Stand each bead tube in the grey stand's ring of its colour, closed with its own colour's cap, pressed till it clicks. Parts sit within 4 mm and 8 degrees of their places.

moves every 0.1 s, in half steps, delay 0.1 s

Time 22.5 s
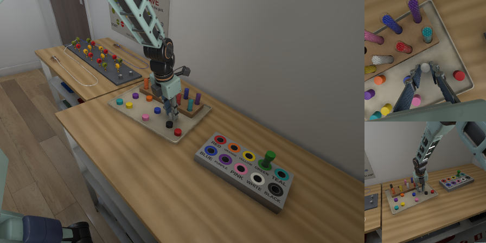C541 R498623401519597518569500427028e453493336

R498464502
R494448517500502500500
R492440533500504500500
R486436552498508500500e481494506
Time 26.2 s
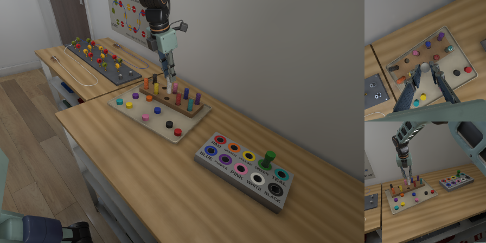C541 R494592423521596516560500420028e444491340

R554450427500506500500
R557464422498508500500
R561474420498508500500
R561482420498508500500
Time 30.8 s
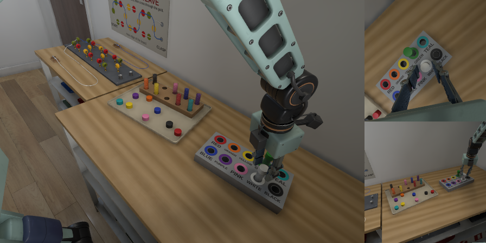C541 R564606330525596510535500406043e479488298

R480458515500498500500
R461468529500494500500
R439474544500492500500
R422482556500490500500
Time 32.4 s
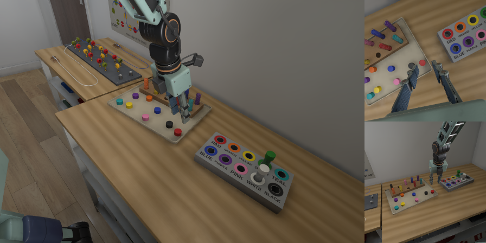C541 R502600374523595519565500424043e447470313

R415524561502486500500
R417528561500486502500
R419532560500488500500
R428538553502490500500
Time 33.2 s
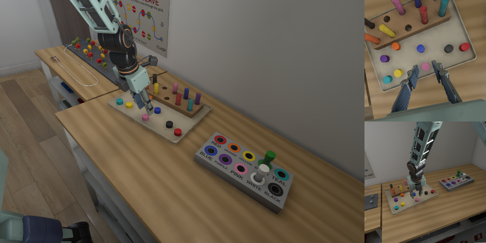C541 R473615395521595523576499435043e434477331

R500512500
hold
hold
hold
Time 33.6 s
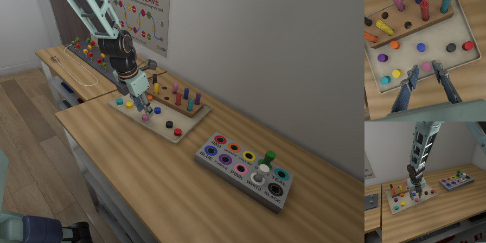C541 R472617395521595523576500435043e434479333

R500510500
R502522498
R502524500
R502520500
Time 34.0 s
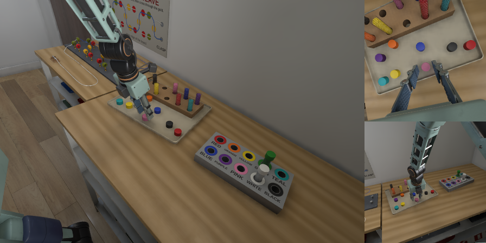C541 R473620395521595523576500435043e434481334

R500514500
R500508500
hold
hold
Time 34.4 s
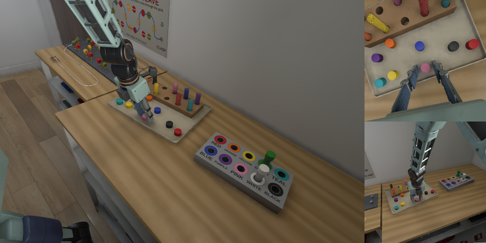C541 R473623395521595523576500435043e435483336

R500500500500500500460
R500500500500500500460
R500500500500500500460
R500500500500500500464
hold
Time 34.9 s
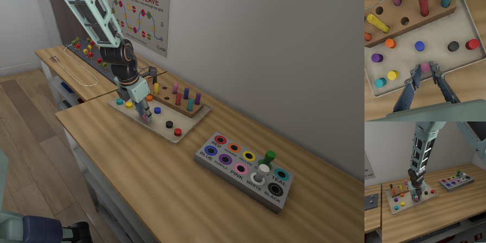C541 R473623395521595523576500435027e435483336

hold
R500498500
R500484500
R500468502
R508458513
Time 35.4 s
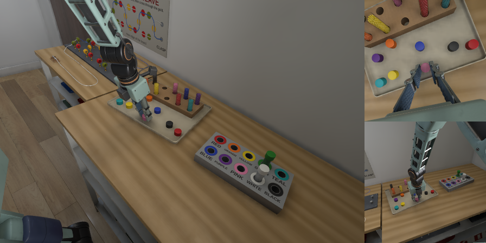C541 R473622395521595523576500435027e435482335

R520458528500502502500
R532456550500506502500
R543454567500508500500
R548456577500508498500
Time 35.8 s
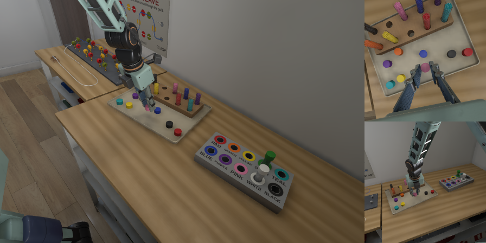C541 R477612401520595523575500433027e436480333

R550458579500508500500
R552462580502510500500
R554466582502510500500
R552472580502508498500
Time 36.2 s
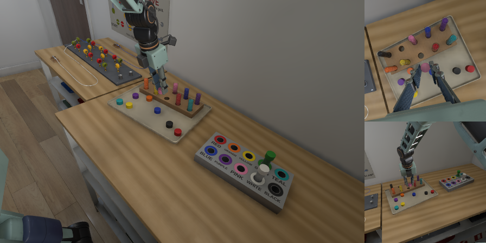C541 R487603418521595521570500428027e440487338

R550478577502506498500
R540490566504504498500
R530502549504504498500
R518514528
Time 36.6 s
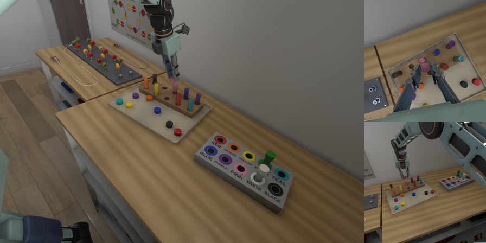C541 R498599434523595520566500425027e445502346

R507520511
R502514504
R500504500500500500500
R500500500
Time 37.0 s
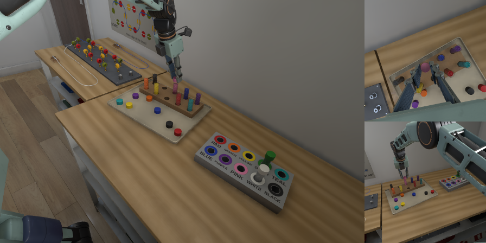C541 R500602438524595520565500424027e446507349

hold
hold
R500504502
R499508504
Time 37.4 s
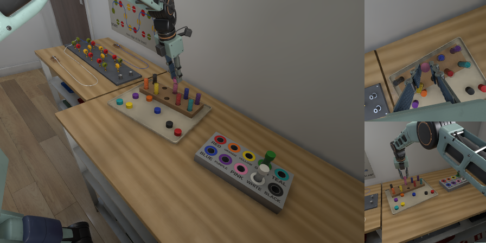C541 R500602438524595520565500424027e446508349

R498514502
R500516500
R500518500
R500518500
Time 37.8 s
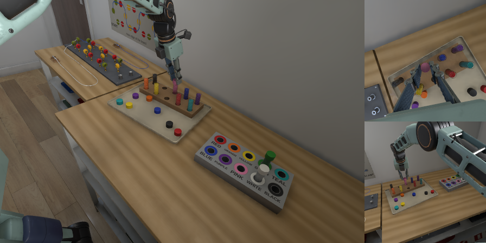C541 R500605438524595520565500424027e446509350

R500520500
R500518498
R498524496
R498530496
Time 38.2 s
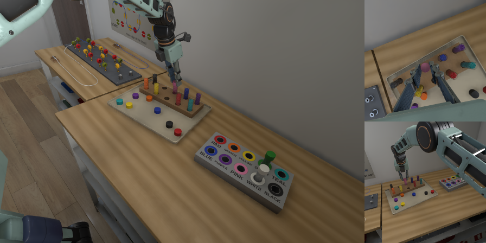C541 R500607438524595521565500424027e446510350

R498530496
hold
hold
R497530494
R497532494
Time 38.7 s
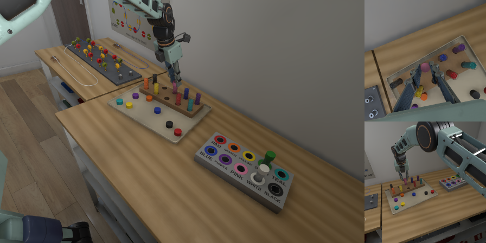C541 R500607438525594522565500424027e446510350

R498532496
hold
hold
R500516498
R500500500
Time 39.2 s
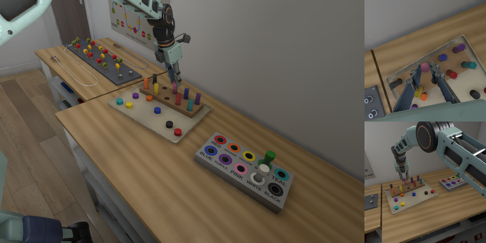C541 R500608438525594522565500424027e446510350

R500476500
R502448498
R506420487500502500500
R513414472
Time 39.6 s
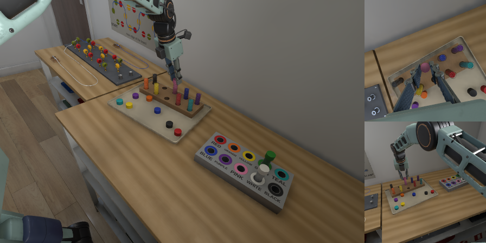C541 R500603438524595520565500424027e446508349

R526420450500504502500
R536432431500506502500
R542450418498506500500
R546464412498508498500
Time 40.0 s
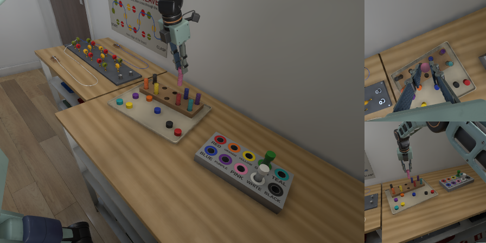C541 R505586428524595521563501422027e447494340

R551476407498508500500
R551482405500508500500
R551490405500508500500
R551494403498510500500
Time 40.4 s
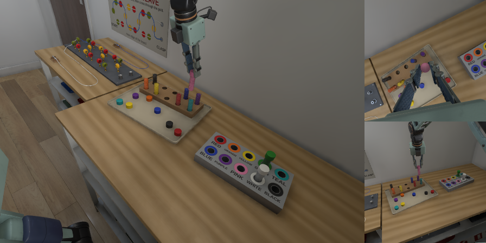C541 R516579409526595519559500419027e449482329

R551500403498510500500
R549504407500508500500
R551506405500508500500
R551508405498508500500
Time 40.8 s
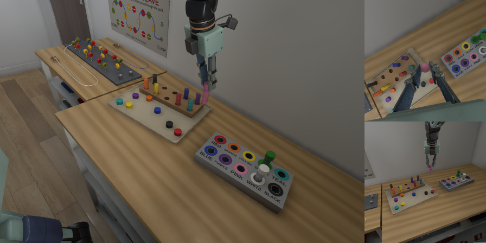C541 R527579388527595517553500415027e451476319

R549514405498508500500
R549518405500508498500
R551520405500508498500
R549522407500508500500
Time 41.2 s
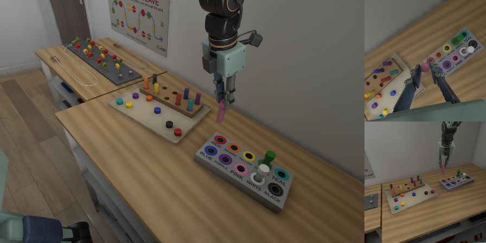C541 R538582367528595515548500412027e456474310

R549530407498508500500
R548536412498506500500
R541542422500504498500
R533544438500504498500
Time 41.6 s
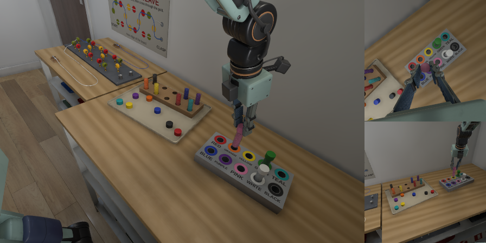C541 R549588347529595514543500410027e462475303

R520542463
R506534487
R500522498
hold
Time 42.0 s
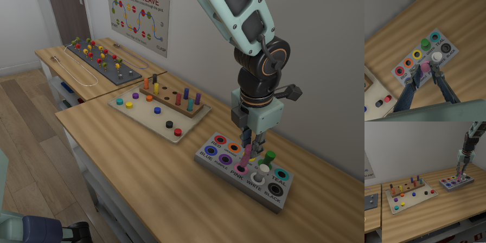C541 R553597338530595513542500409027e468478301

hold
hold
R500504500
R500508498
R500514498
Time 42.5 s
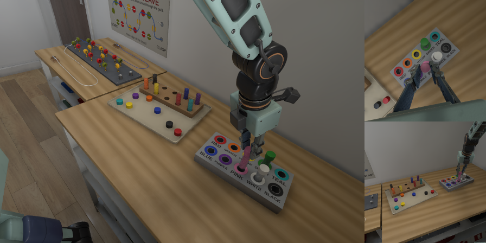C541 R553598338530595513542499409027e468479301

R500518500502500500500
R500526500
R500530500
R502526500
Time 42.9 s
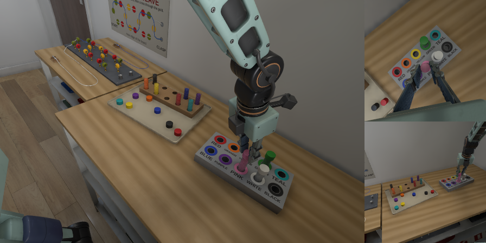C541 R553602338530594514542500409027e470480301

R500520500
R500512500
hold
hold
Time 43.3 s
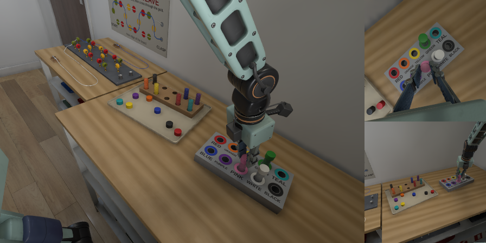C541 R553607338530594514541500409027e472482302

R500502500500500502516
hold
hold
hold
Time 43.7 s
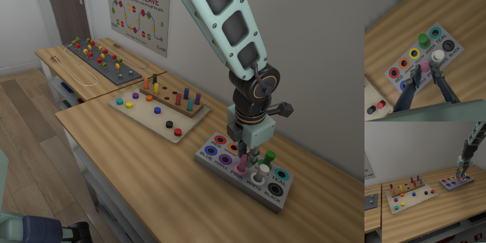C541 R554607338530595514541501409027e472482301

hold
hold
R500502502
hold
hold
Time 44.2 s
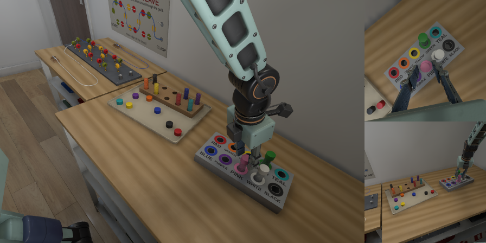C541 R553607338529595514541501409043e472483302

hold
R500490500
R500470500
R493458505
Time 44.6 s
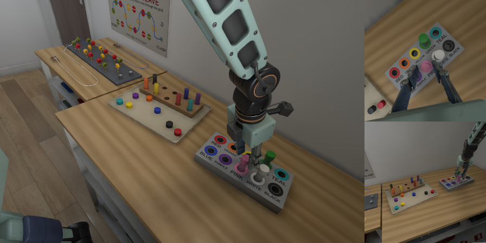C541 R553606338529595514541501409043e472482301

R480458515
R459468529
R441476544498502500500
R424484558
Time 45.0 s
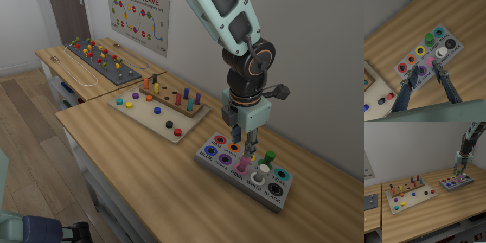C541 R547597342529595514541501409043e466477302

R417492563498500502500
R415496565
R415500565498502502500
R414502567
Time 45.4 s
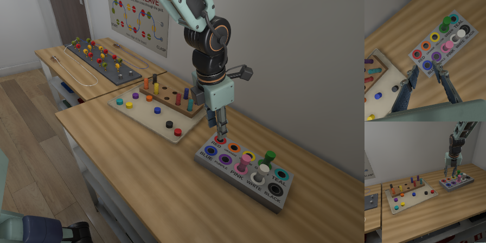C541 R529595356529595513541500409043e454472309

R414504567500500502500
R415506565500500504500
R413508565499502504500
R415510563
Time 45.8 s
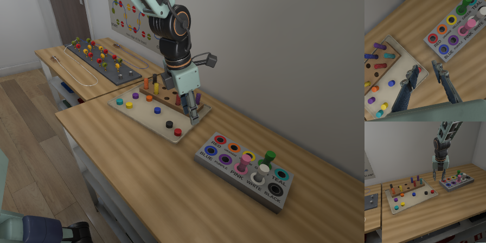C541 R511596370528595512540500408043e443471317

R413512565
R415514563500502502500
R413516565500502504500
R417516565
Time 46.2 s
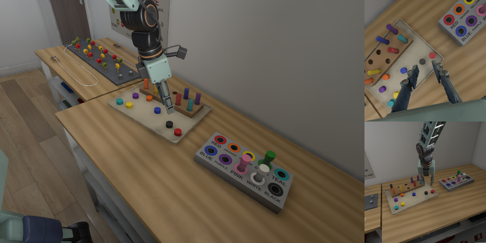C541 R492599384527596511538500408043e433472325

R417518565498500502500
R417520563498500502500
R415524563
R417526563500502502500
